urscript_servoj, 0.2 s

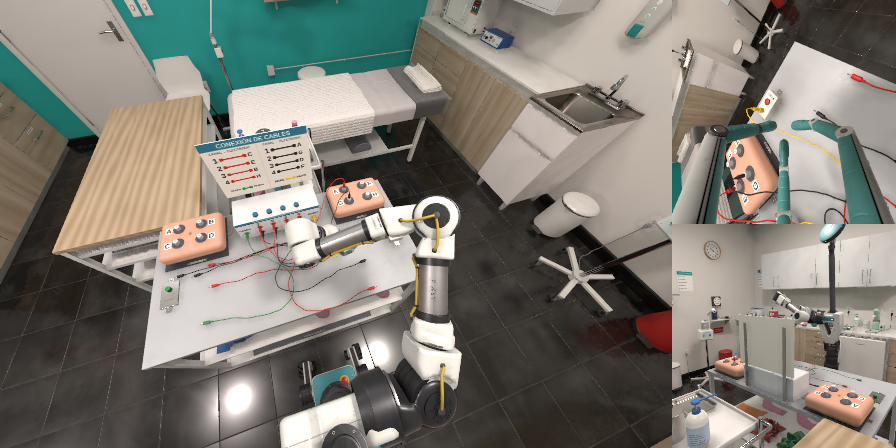R joints 129 24 -118 120 98 -108 -12, 543 -213 197, 14 -69 -71, -7 71 -70, 26, tips 0 -19 199, 17 10 200, -17 10 200. Torso joints 263. Base. Camera 145 -25 975, 53 -15 -84, -27 -96 0
servoj([2.2511, 0.4128, -2.0635, 2.0926, 1.7076, -1.8849, -0.2145])
rq_move(217)
set_thumb([0.000, -0.019, 0.199])
set_index([0.017, 0.010, 0.200])
set_middle([-0.017, 0.010, 0.200])
set_torso([0.263])
set_base([0.000, 0.000, 0.0000])

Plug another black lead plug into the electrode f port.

servoj([2.2618, 0.3465, -2.0745, 2.0915, 1.7737, -1.9061, -0.1784])
rq_move(216)
set_index([0.017, 0.011, 0.200])
